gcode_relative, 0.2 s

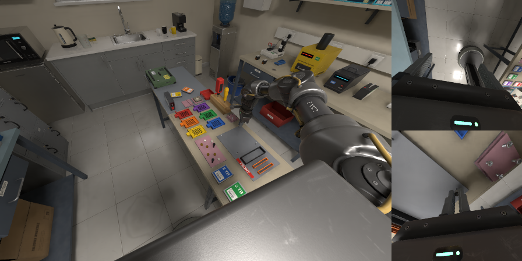R 560 -545 44, 0 0 -100, 86 -50 0, 10. L 477 416 438, 0 0 -100, 0 -100 0, 110. Base. Camera 121 -29 702, 59 -25 -77, -39 -92 0

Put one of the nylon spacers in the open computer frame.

T1 G91 G1 X0.1 Y-0.1 Z-4.8 A0.0 B0.0 C0.0 S7.6
